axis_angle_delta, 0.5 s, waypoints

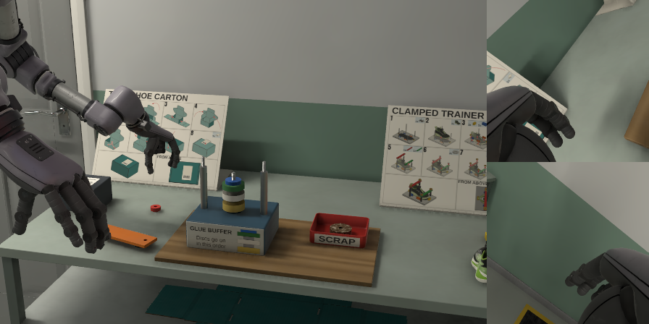R 487 -386 390, 0 0 -100, 100 0 0, 96, tips 15 -12 123, 26 105 124, 5 106 125, -16 106 122, -40 102 103. L 268 534 144, 0 0 -100, -52 -86 0, 60, tips 15 -9 124, 24 -84 125, 5 -84 125, -11 -40 66, -27 -38 59. Base. Camera 918 -1102 763, -23 91 -33, 97 25 0

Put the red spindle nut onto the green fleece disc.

right position: 0.0 0.0 0.0
left position: -2.9 1.5 -10.0; rotation: -0.01 -0.02 -1.00 3.6; gripper: 6.0; thumb: 0.0 0.0 0.0; index: 0.0 0.0 0.0; middle: 0.0 0.0 0.0; ring: 0.0 0.0 0.0; little: 0.0 0.0 -0.1
base: 0.0 0.0 0.0
